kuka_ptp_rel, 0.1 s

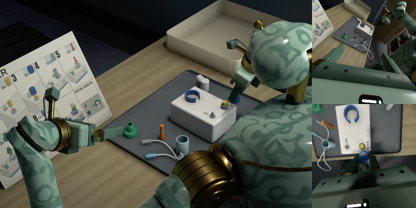R joints 103 43 -78 128 -136 108 23, 478 -121 141, 30 15 -94, 45 -89 0, 28. L joints 23 56 44 119 -99 123 -56, 390 349 282, 35 -82 -46, -85 -48 21, 110. Torso joints 193. Base. Camera -493 667 1053, 70 -38 -61, -49 -87 -2

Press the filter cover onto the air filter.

R: PTP_REL {A1 -0.11, A2 0.01, A3 -0.06, A4 0.06, A5 -0.02, A6 -0.09, A7 -0.04}
R: GRIP(17.8)
